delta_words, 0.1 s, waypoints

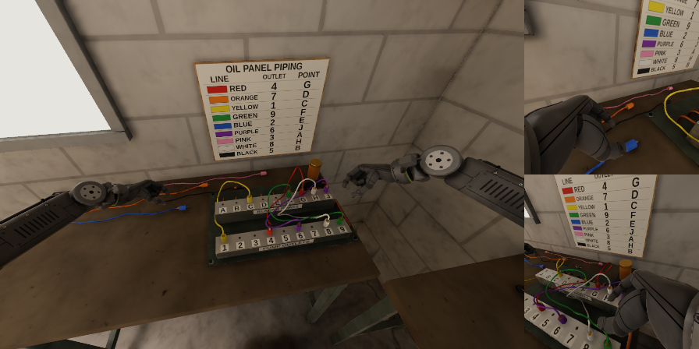R 249 392 372, -61 75 -24, -24 12 96, 17, tips 12 19 104, 13 60 105, 6 37 62, -8 34 55, -18 33 50. L -334 493 428, 66 75 5, 7 1 -100, 16, tips 13 -19 105, 13 -60 106, 5 -36 62, -8 -34 55, -18 -32 50. Base. Head 0 42. Camera 570, 0 67 74, 100 0 0

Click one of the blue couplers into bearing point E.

R right 0 open 1t500500500i500500500m500500500r500500500l500500499 L left 4 down 25 away 4 ccw 5 tipright 2 open 1t500500500i500499500m500500499r500500499l500500500 B500500500 E498501
